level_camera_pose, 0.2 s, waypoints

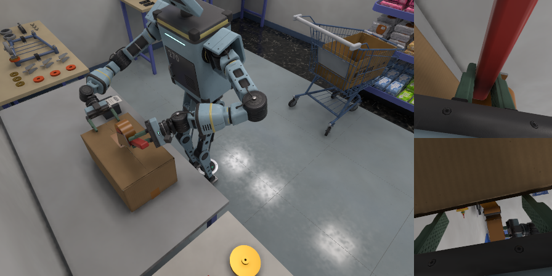R -521 891 935, 60 40 -69, 75 2 66, 110. L -303 750 681, -91 17 -39, -32 -87 37, 22. Base. Camera 1098, -1 73 68, 100 1 0
R370723484560540431575502566110 L424688420409517461468413537022 B500500500

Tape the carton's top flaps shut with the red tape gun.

R369724484558543430577501564110 L422675423410519460464417542000
